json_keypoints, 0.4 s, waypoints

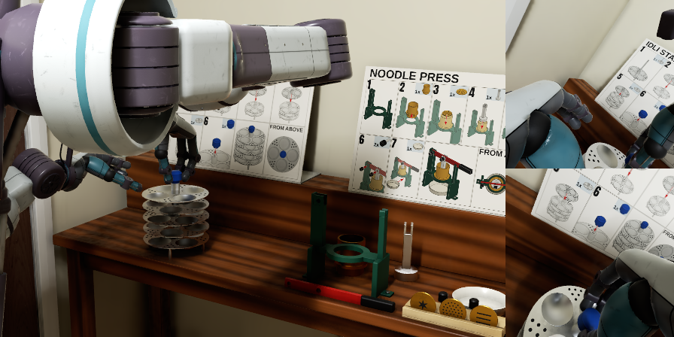R 730 34 190, -1 2 -100, 93 -36 -1, 23, tips 20 35 153, 33 79 154, 8 78 154. L 660 124 193, 60 -70 -39, -78 -63 -8, 109, tips 21 7 153, 34 -122 155, 9 -123 154. Base. Camera -841 -627 625, 93 28 -24, 29 -96 1
{"right": {"points": [730.6, 31.4, 310.3, 710.0, 42.1, 190.6, 749.7, 26.7, 190.0], "thumb": [20.4, 35.5, 152.6], "index": [33.3, 78.7, 153.7], "middle": [8.4, 78.1, 154.1]}, "left": {"points": [587.8, 208.3, 239.4, 610.2, 84.2, 188.1, 710.0, 164.6, 198.2], "thumb": [21.3, 6.7, 153.2], "index": [33.7, -122.0, 154.7], "middle": [8.8, -122.6, 154.3]}, "base": [0.0, 0.0, 0.000]}

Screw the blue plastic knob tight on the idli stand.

{"right": {"points": [731.3, 34.2, 309.3, 714.9, 47.6, 189.4, 746.7, 22.5, 189.1], "thumb": [20.4, 35.3, 152.7], "index": [33.4, 78.8, 153.7], "middle": [8.4, 78.1, 154.2]}, "left": {"points": [587.5, 207.8, 239.3, 609.9, 83.7, 188.1, 709.6, 163.9, 198.1], "thumb": [21.3, 6.3, 154.0], "index": [33.8, -122.1, 154.7], "middle": [8.9, -122.7, 154.3]}, "base": [0.5, 0.5, 0.000]}
